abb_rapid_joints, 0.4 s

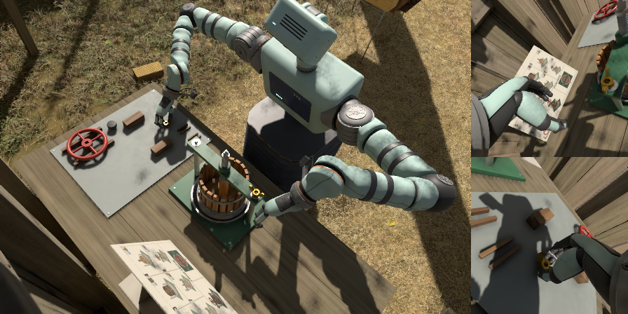R joints 8 86 -7 134 65 -64 66, 444 -322 13, 0 0 -100, 99 16 0, 18, tips 13 23 104, 17 54 105, 4 53 106. L joints 100 96 -58 116 119 -81 49, 527 271 263, 0 1 -100, -93 38 0, 51, tips 13 -8 105, 17 -71 106, 4 -71 105. Torso joints 122. Base. Camera 870 415 1042, -43 -36 -83, -73 68 8
T_ROB_R: MoveAbsJ [8.1,85.7,-6.9,134.0,65.1,-63.5,66.2], vmax, fine, tool0;
T_ROB_R: g_MoveTo 17.8;
T_ROB_R: Set_thumb [13.1,23.1,104.2];
T_ROB_R: Set_index [17.5,53.7,105.5];
T_ROB_R: Set_middle [3.7,53.4,105.7];
T_ROB_L: MoveAbsJ [99.7,96.2,-58.2,115.6,119.4,-80.6,49.1], vmax, fine, tool0;
T_ROB_L: g_MoveTo 50.7;
T_ROB_L: Set_thumb [12.8,-7.7,104.7];
T_ROB_L: Set_index [17.4,-71.0,105.6];
T_ROB_L: Set_middle [3.8,-71.0,105.4];
Set_torso [122.3];
Set_base [0.0,0.0,0.0];

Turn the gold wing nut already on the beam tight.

T_ROB_R: MoveAbsJ [8.2,85.7,-7.0,133.8,65.1,-63.5,66.1], vmax, fine, tool0;
T_ROB_R: g_MoveTo 0.0;
T_ROB_R: Set_thumb [14.9,42.2,97.3];
T_ROB_R: Set_index [17.0,38.7,100.2];
T_ROB_R: Set_middle [3.7,45.3,102.3];
T_ROB_L: MoveAbsJ [106.6,87.1,-60.1,125.9,113.6,-88.8,76.8], vmax, fine, tool0;
T_ROB_L: g_MoveTo 36.6;
T_ROB_L: Set_thumb [13.6,-22.2,103.1];
T_ROB_L: Set_index [17.4,-62.2,104.7];
T_ROB_L: Set_middle [3.8,-64.4,104.7];
